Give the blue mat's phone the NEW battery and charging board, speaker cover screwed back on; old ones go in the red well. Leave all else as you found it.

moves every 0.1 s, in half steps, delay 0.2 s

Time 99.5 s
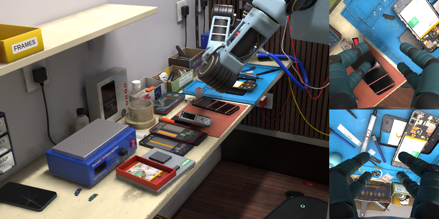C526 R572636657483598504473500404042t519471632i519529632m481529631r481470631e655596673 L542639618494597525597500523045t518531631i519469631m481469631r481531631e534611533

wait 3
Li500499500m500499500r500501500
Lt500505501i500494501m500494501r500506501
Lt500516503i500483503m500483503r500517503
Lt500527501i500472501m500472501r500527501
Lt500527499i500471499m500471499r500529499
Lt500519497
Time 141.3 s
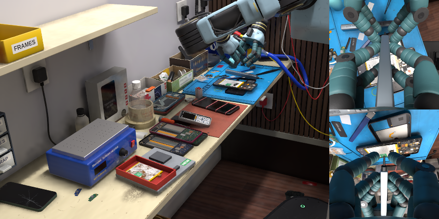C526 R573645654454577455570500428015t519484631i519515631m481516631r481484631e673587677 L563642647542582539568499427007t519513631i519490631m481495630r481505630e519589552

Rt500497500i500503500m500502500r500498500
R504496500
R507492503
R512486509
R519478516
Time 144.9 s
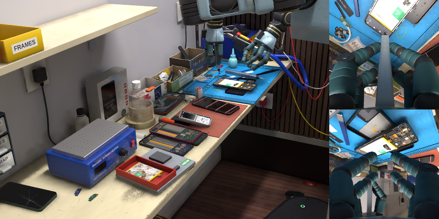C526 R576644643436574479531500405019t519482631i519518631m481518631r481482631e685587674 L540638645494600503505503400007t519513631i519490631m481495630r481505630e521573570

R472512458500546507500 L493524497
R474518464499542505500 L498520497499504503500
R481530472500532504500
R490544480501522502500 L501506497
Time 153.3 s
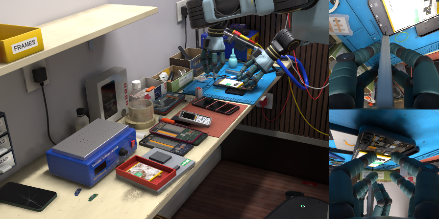C526 R568656634428569506493502400021t519481631i519518631m481518631r481482631e678608659 L539647643488599491563501422007t518513630i519490631m481495630r481505630e526577575

Rt503496502 L516510492498352501500
L517510497498350501500
L517510501498350501500
Ri500503501 L515512505497350499500
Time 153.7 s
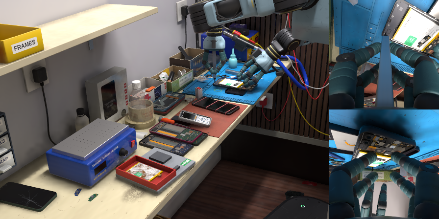C526 R569656634428569506493502400021t518482631i519518631m481518631r481482631e678608659 L542647641499599485600500495007t518513631i519490631m481495630r481505630e528580576

L515512510497350499500
L512510512497350499500
L510510513499352498500
Ri500502502 L507510515499352498500
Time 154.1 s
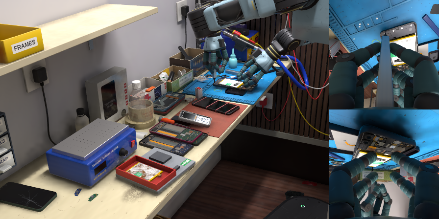C526 R569656634428569506493502400021t518482631i519518631m481518631r481482631e678608659 L545647641511599490570500572007t518513630i519490631m481495630r481505630e528583574

L502510515499352498500t500485494i499525485
L499510517499350498500e498530473
L494510518499350498500
Rt504497502i500503501 L490510515501350497500
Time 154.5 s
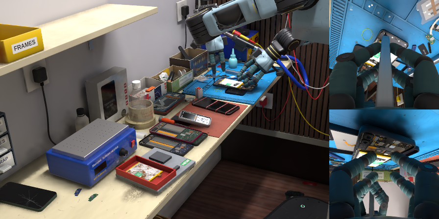C526 R569656634428569506493501400020t518481631i519518632m481518631r481482631e678608659 L547647644515599501493500600007t518513631i519490631m481495630r481505630e526586570

L488510514501352497500
L484510512501352497500
L482510509501350497500
Rt504497501i500502500 L481510507500350500500
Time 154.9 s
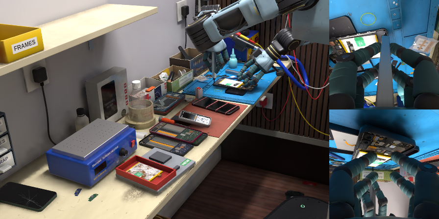C526 R569656634428569506493501400020t518482632i519518632m481518631r481482631e678608660 L546647647509599512421500561007t518513631i519490631m481495630r481505630e526590566

L480510503500350500500
L481510500500356500500
L484510496502374499500
L487508494502400499500
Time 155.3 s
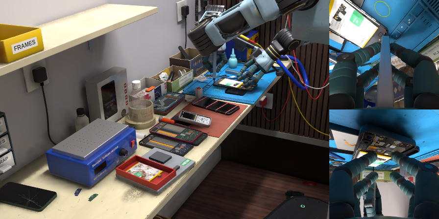C526 R569656634428569506493502400020t518482632i519519631m481518631r481482631e678608660 L542647649497599515402500481007t518513631i519490631m481495630r481505630e528594565

Rt503496500 L492504495502438499500
L497498499500472500500t501485494i499525486
L501494502500512500500
L505492504500548500500i499525486
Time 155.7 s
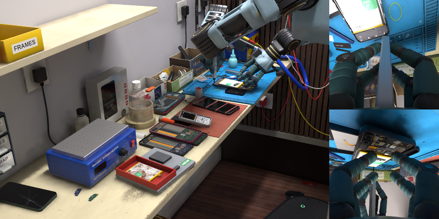C526 R569656634428569506493501400021t518482631i519518631m481518631r481482631e678608660 L540647648490599512425501434007t518513631i519490631m481495630r481505630e530596566

L510492505500590500500i499525486
Rt503498501 L515494505500622500500i499525486
Rt503498502i500501501 L516498504500642500500i499525486
L518498499502650499500
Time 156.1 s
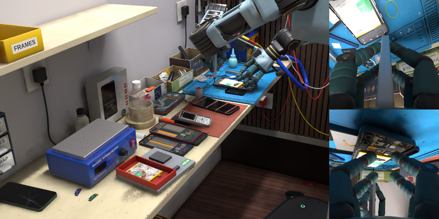C526 R569656634428570505493501400021t519481630i519518631m481518631r481482631e678608660 L542646649494599514409500459007t519513631i519490631m481496630r481505630e529595566

L517500494500652500500
L515500491500652500500
L513500487500654500500
L511500487499654498500
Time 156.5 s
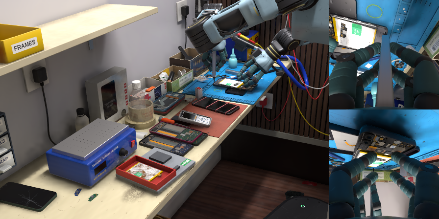C526 R569656634428570506493501400021t519482631i519519631m481518631r481482631e678608660 L545646648506599514409500542007t519513631i519490631m481495630r481505630e526591565

L507500484499654498500
L503500482499654498500
L497498480502654499500
L492500479502654499500
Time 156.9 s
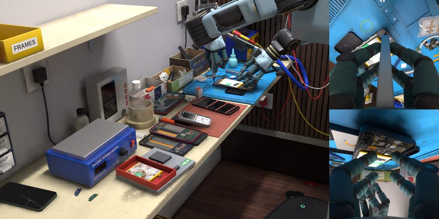C526 R569656634428570506493501400021t519482631i519519631m481518631r481482631e678608660 L547646645515599503474501597007t519513631i519490631m481495630r481505630e526587568

L490500483500652500500
L487500487500652500500
Ri500499500 L484500489500652500500
L481500493500654500500
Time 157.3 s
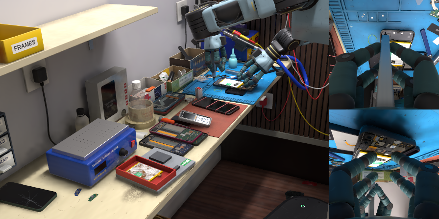C526 R569656634428570506493501400020t519482631i519519631m481518631r481482631e678608660 L545646642513599491558500581007t519513631i519490631m481495630r481505630e526583572

L480502494500654500500e505486516
L478500499500654500500
L482500504500652500500
L485500509500652500500
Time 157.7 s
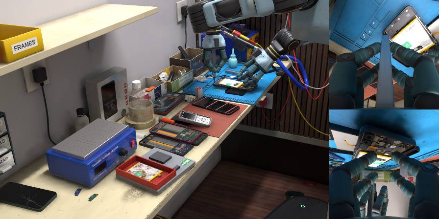C526 R569656634428570506493501400020t519482631i519519631m481518631r481482631e678608660 L542646640501599485600500507007t519513631i519490631m481495630r481505630e527580575

L487502513500652500500
L488502514500652500500
L490500518500652500500
L494500518500646500500
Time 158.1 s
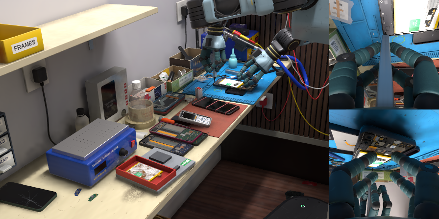C526 R569656634428570506493501400020t519482631i519519631m481518631r481482631e678608660 L539646643489599490569500428007t519513631i519490631m481495630r481505630e527577576

L497502514500604500500
Rt503497502i500498500 L500506507500558500500
L499510503
L498512501
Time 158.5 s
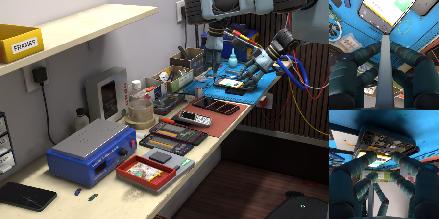C526 R569656634428570506493501400020t519482631i519519631m481518631r481482631e678608660 L538646646484599500502501400007t519513631i519490631m481495630r481505630e524574575

hold
L499510498
hold
Ri500499499
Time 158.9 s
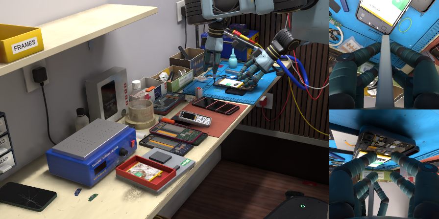C526 R569656634428570506493502400020t519482631i519518631m481518631r481482631e678608659 L538647646485599501497501400007t519513631i519490631m481495630r481505630e524574574

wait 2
L498508497498476501500
Ri500501500 L499508494498448501500
L500510488500410500500
Ri500501501 L502510485500380500500
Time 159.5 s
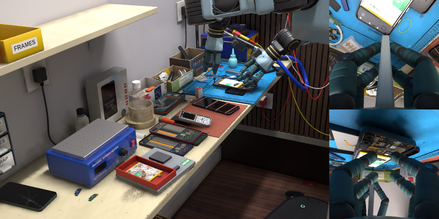C526 R569656634428570506493502400019t518482631i519517630m481518631r481482631e678608659 L538647645485599500502501400007t519513631i519490631m481495630r481505630e524574574

Rt503497501 L506510482498362501500
L508508483498354501500e516528507
L511508484498350501500
Ri500502501 L513508487498350501500
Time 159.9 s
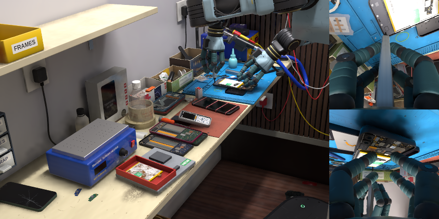C526 R569656634428570506493502400019t518482631i519517631m481518631r481482631e678608659 L539647643488599491563500422007t519513631i519490631m481495630r481505630e526576576

L515510491498350501500
L517510494498350501500
L518510499498350501500
Ri500503501 L515510502497350499500
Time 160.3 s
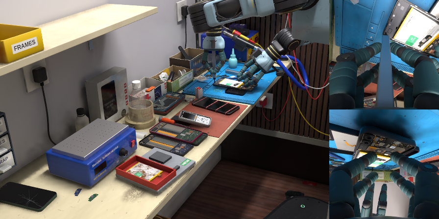C526 R569656634428570506493502400019t518482631i519517631m481518631r481482631e678608659 L541647641499599485600500495007t519513631i519490631m481495630r481505630e528580576

Rt504497501 L515510505497350499500
L512510509497350499500
L510508513497350499500
Ri500503501 L507508515499350498500
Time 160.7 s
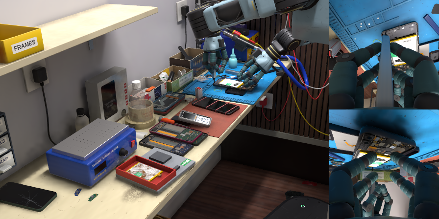C526 R569656634428569506493501400019t518482631i519517631m481518631r481482631e678608660 L545647641511599490570500572007t519513631i519490631m481495630r481505630e527583573

L503508517499350498500e498530473
Ri500504501 L500508519499350498500
L494510518499350498500
L492510517499350498500
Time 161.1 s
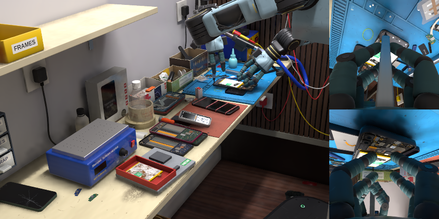C526 R569656634428569506493502400019t519482631i519517631m481518631r481482631e678608660 L547647644515599501493500600007t519513631i519490631m481495630r481505630e526587569

L488510514499350498500
L486510511501350497500
L482508509501350497500
Ri500504502 L483508506500350500500
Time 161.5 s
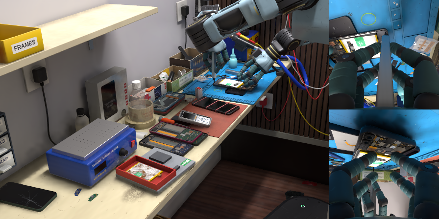C526 R569656634428569506493502400019t519482631i519518631m481518631r481482631e678608660 L546647647509599512420500561007t519513631i519490631m481495630r481505630e526590566

L482508504500350500500
Rt503497502 L484508500500354500500
L486508497502374499500
L490508495502400499500
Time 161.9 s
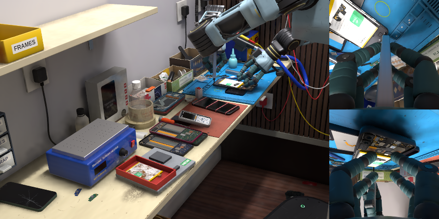C526 R569656634428570506493501400020t519482631i519517631m481518631r481482631e678608660 L542647649497599515402500481007t519513631i519490631m481495629r481505630e528594565

L492502495502436499500t500484493i500523487r500480488
L497496499500470500500
L503492501500512500500
Ri500504501 L507490503500548500500
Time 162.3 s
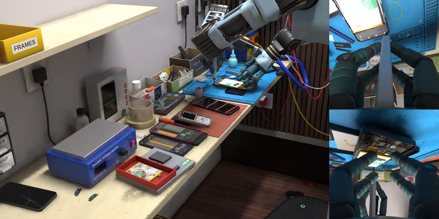C526 R569656634428570506493501400019t519482631i519518631m481518631r481482631e678608660 L540647648490599512425500434007t519514631i519491631m481495630r481505630e531597566

Rt502497501 L509492504500590500500
Ri500504501 L512496504499622498500
Rt502496501 L515500502499642498500
L517502497499650498500
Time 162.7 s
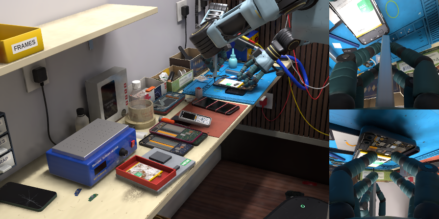C526 R569656634428570506493501400019t519482631i519518631m481518631r481482631e678608660 L542645649493599515409500459007t519514631i519490631m481495630r481505630e529595565

L516500492500652500500
L513500487502652499500e491484505
L514500484502654499500
L510500482500654500500
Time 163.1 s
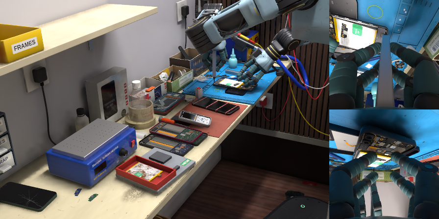C526 R569656634429570506493501400020t519482631i519518631m481518631r481482631e678608660 L545646648507599514409500542007t519514631i519490631m481495630r481505630e526591565

Rt502496502i500505501 L506500482500654500500
L500500481500652500500
L495500484499652498500
L494500483500654500500
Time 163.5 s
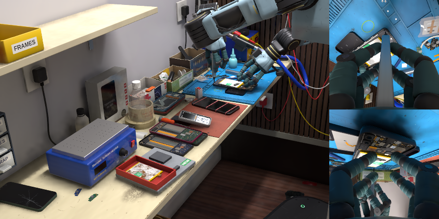C526 R569656634429570506493501400020t519482631i519518631m481518631r481482631e678608660 L547646644515599504474500597007t519514631i519490631m481495630r481505630e526588567

L490500483500654500500
L486498485500654500500
L484498489500652500500
L481500493500652500500
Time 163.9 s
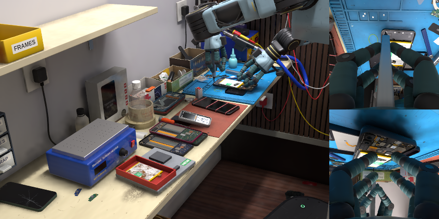C526 R569656634429570506493501400020t518483631i519518631m481518631r481482631e678608660 L545646641512599491558500581007t519514631i519490631m481495630r481505630e526584572

L480500498500654500500
L478502502498654501500
Rt503495503 L481500507498654501500
Ri500504502 L480500510500652500500
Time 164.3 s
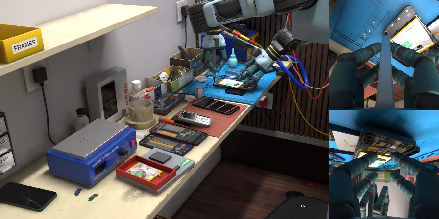C526 R569656634429570506493501400020t518483631i519518631m481518631r481482631e678608659 L542646640501599485600501507007t519514631i519490631m481495630r481505630e527580575

L485500514500652500500
Rt503494502 L488500514500652500500
Ri500503501 L492500517500652500500e487488489
L493500516500644500500
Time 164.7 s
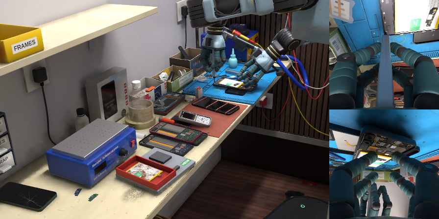C526 R569656634429570506493501400020t518483632i519519632m481518631r481482631e678608659 L539646643488599490569501428007t519514631i519490631m481495630r481505630e527576576

L497504511500604500500
L499510505500558500500
L501514502
L502516499
